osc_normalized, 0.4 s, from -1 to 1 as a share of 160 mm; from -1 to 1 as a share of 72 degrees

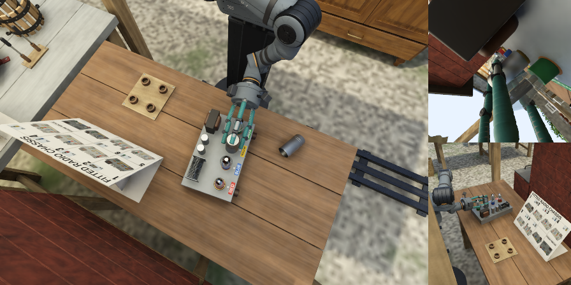R 534 171 126, 98 15 -16, -16 -2 -99, 57. Base. Camera 743 240 820, -24 -17 -95, -46 89 -4

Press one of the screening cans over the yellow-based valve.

[-0.002, 0.000, -0.020, 0.000, 0.000, 0.000, 0.29, 0.000, 0.000, 0.000]
